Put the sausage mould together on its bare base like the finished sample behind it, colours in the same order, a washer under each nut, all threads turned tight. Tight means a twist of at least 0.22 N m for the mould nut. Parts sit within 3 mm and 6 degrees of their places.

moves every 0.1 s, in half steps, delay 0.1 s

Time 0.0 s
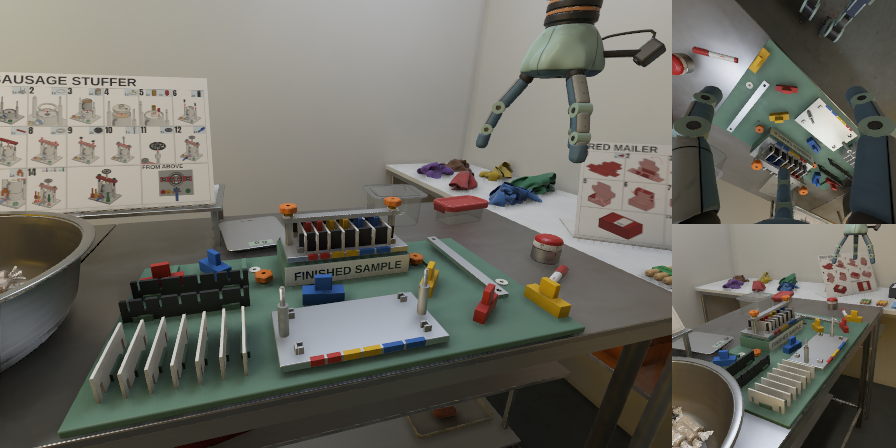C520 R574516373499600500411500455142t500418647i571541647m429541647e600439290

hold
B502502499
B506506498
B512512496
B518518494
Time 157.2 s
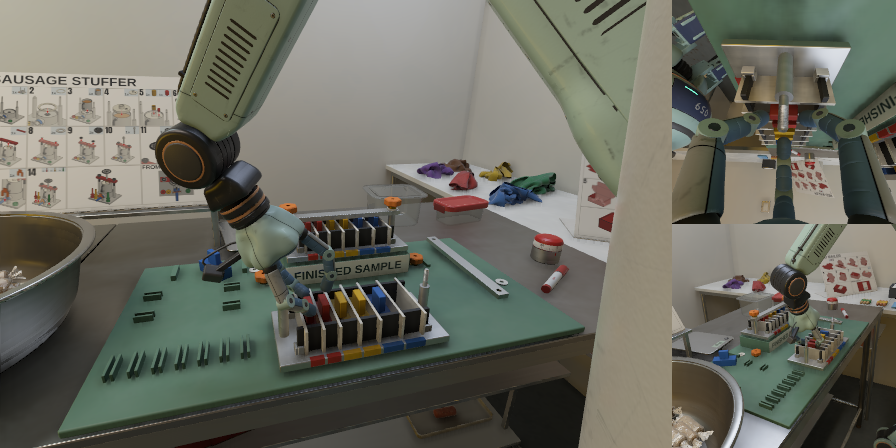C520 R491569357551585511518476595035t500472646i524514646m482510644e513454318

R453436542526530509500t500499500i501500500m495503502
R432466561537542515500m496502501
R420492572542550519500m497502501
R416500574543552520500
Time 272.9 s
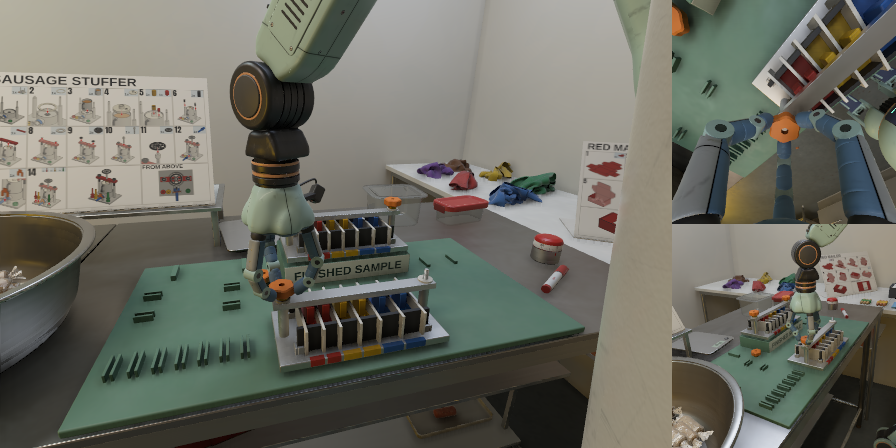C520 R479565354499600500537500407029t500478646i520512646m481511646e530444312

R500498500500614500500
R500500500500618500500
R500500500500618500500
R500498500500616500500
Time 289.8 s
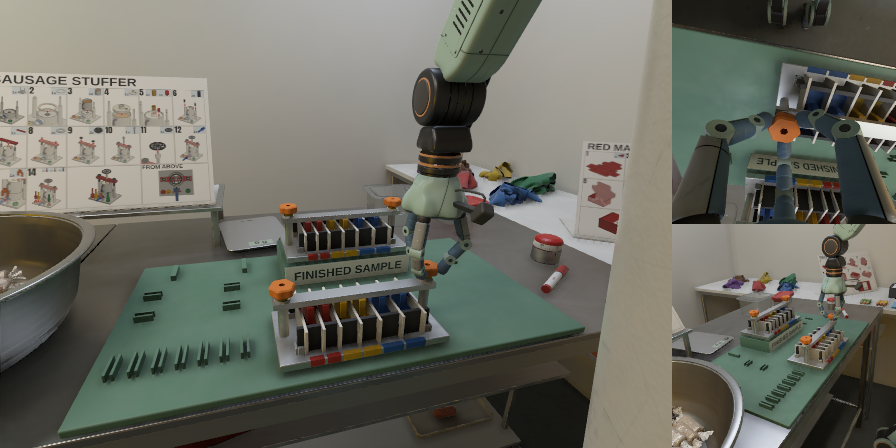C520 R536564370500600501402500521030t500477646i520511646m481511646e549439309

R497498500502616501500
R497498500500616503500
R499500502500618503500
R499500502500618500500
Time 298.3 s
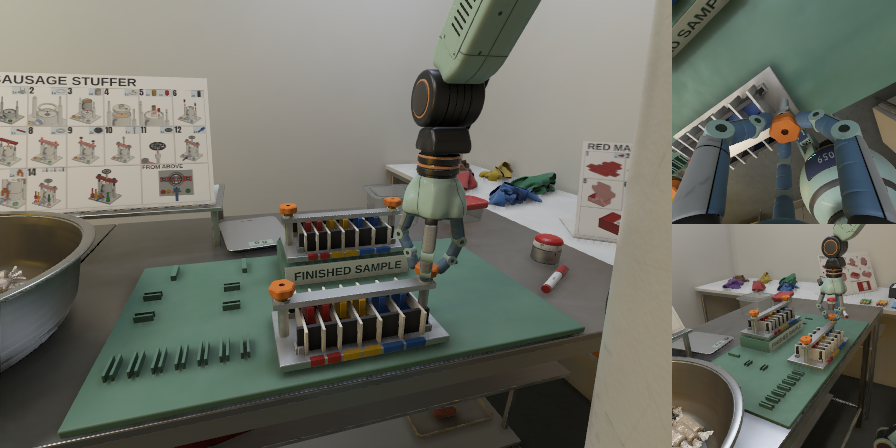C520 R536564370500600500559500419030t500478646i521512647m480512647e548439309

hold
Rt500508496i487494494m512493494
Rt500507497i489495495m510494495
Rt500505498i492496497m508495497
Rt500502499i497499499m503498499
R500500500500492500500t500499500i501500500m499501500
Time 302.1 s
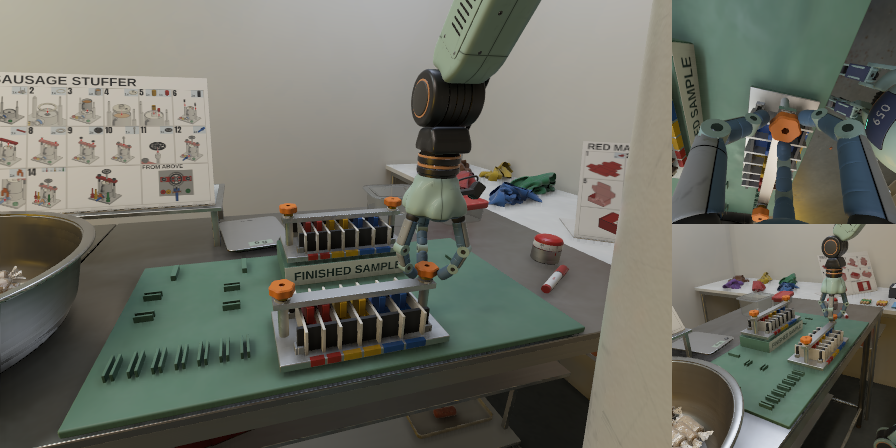C520 R536564370500600501495501400038t500473647i523514647m477513647e548439309

Rt500506499i498499499m505497499
R500500500500510500500t500502499i496498498m502499499
R500500500500550500500t500506497i491495496m507496497
R500500500500592500500t500509496i486492494m511493495
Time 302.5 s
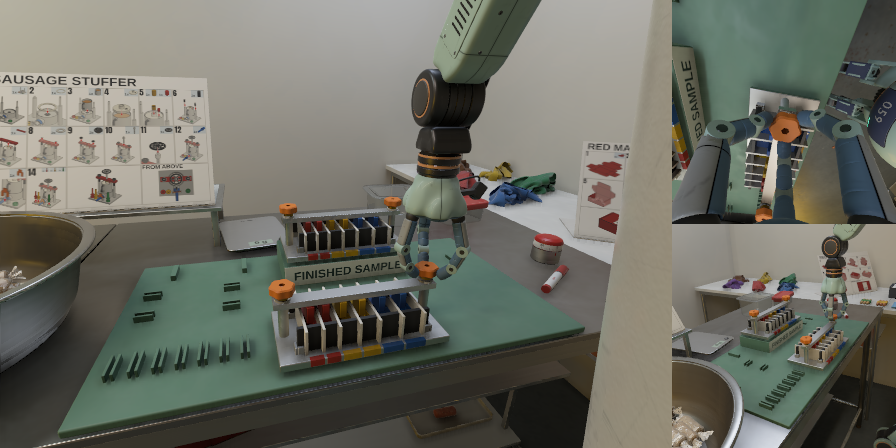C520 R536564370500600501487501401032t500477647i522512647m480512647e548439309

R500500500500612500500
R500500500500616500500t500510496i486493494m511493495
R500500500500616500500t500511496i484492493m512493494
R500500500500618500500t500512495i483492492m513492493
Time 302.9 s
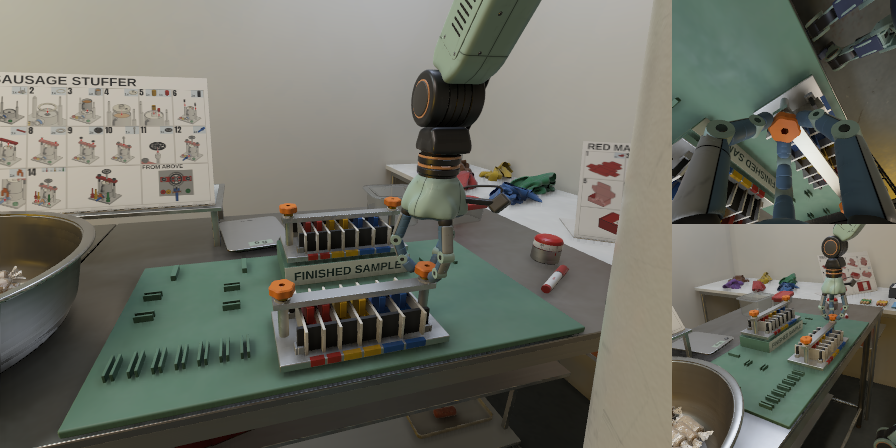C520 R536564370500600501417500444030t500477647i521511647m481511647e548439309

R498500499502616501500
R498500499502618501500
R498500499499618502500i484492493
R497500500499618502500
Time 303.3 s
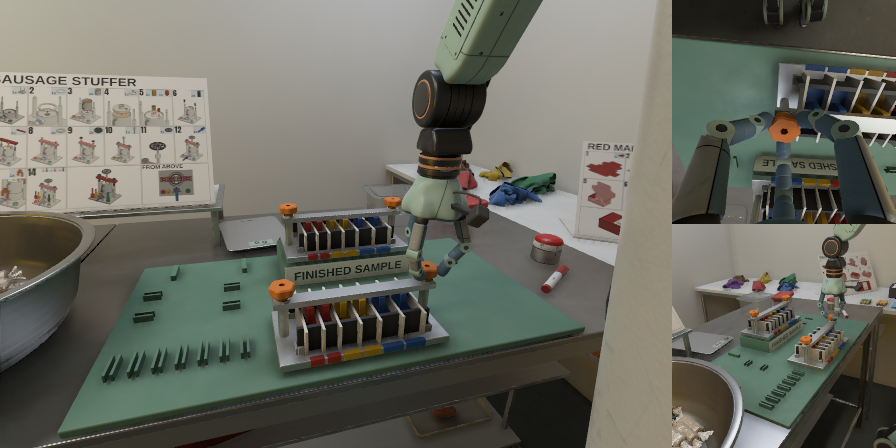C520 R536565370500600501404500529030t500477647i520511647m480510646e548439309

R497500500502618501500
R497500500502618501500
R499500502500616500500
R499500502500618500500
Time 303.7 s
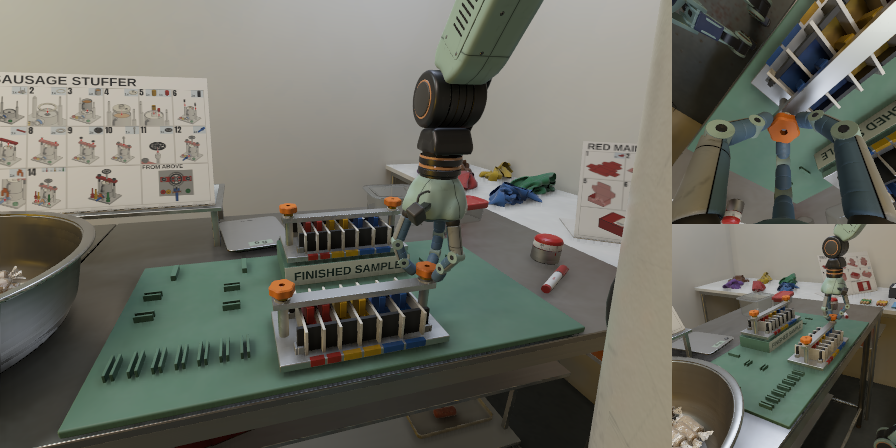C520 R536565370500600501463499593030t500477647i520512647m480510646e548439309

R497500500502618501500
R499498502502616501500
R499498502502616501500
R499500502502618501500
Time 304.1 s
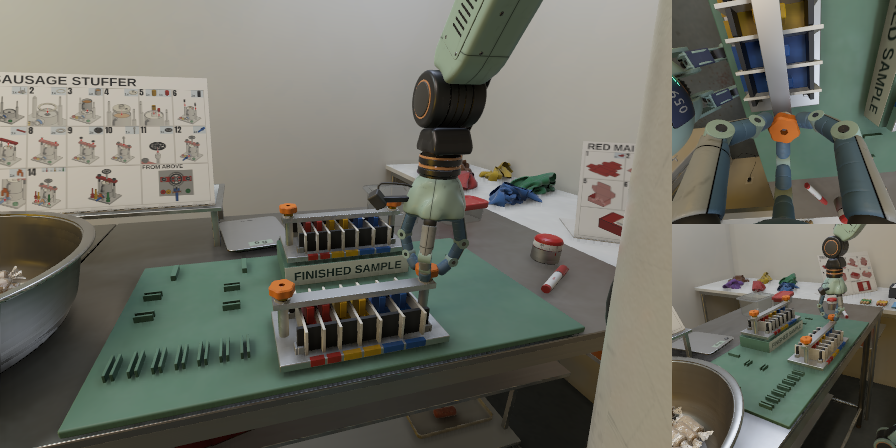C520 R536565369500600501549499587030t500477647i520512647m480510646e548439309

R499500502502616501500i486491493m515493493
R497500503500618500500
R499500502500620500500
R499500502502616501500
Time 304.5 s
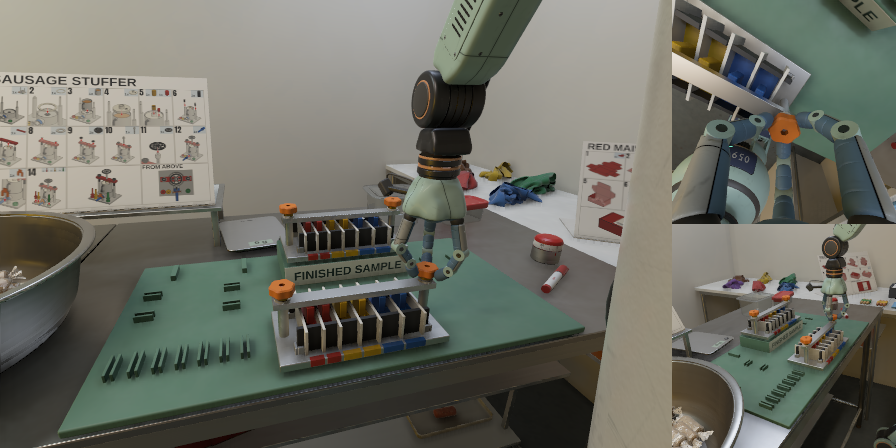C520 R536565369500600500599500516030t500478646i520512647m480511646e548439309

R499500502502616501500
R499498502500618500500
R500500503500620500500
R500500503500608500500
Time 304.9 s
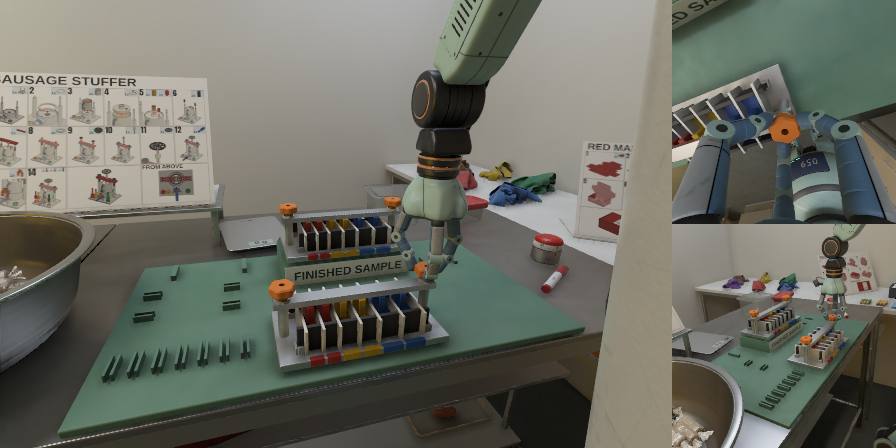C520 R536565370500600501574500433030t500478646i520512647m480511646e548439309

R500498500500568500500
hold
Rt500510496i487492494m513493494
R500500500500500500500t500508497i489493495m511494495
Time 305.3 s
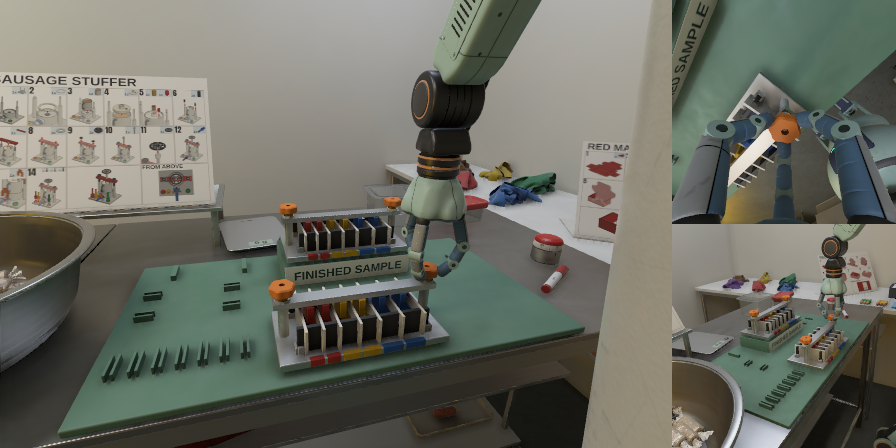C520 R536565370500600500541500409030t500478646i521512647m481512646e548439310

Rt500506498i492495497m508495497
Rt500502499i497498499m503498499
R500500500500492500500t500499500i501500500m499500500
R500500500500450500500t500497500i502501500m497502500
R500500500500406500500t500497500i503501500m497502500
R500500500500388500500
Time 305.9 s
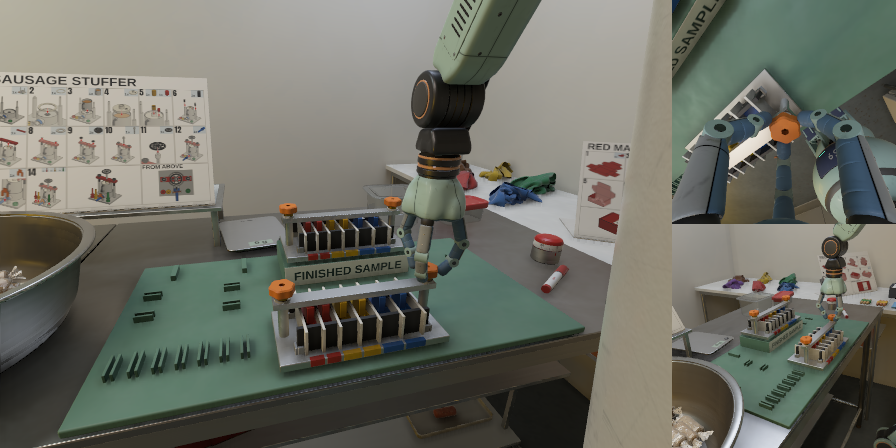C520 R536565370500600501564500423035t500475647i523513647m478512647e548439310

R500500500500384500500
R500500500500382500500t500499500
R500500500500382500500i500500499
R500500500500384500500i499500499
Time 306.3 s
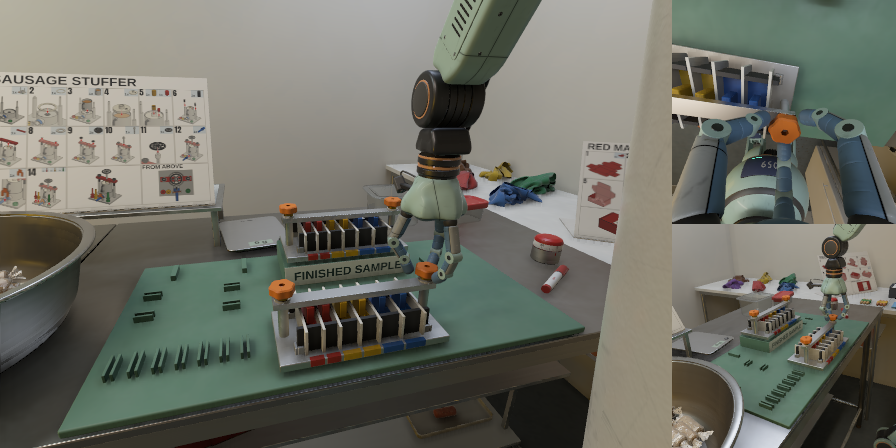C520 R536565370500600501600500501039t500474647i524514647m477514647e548439309

R500500500500384500500
R500500500500382500500
R500500500500382500500
R502500501500382500500
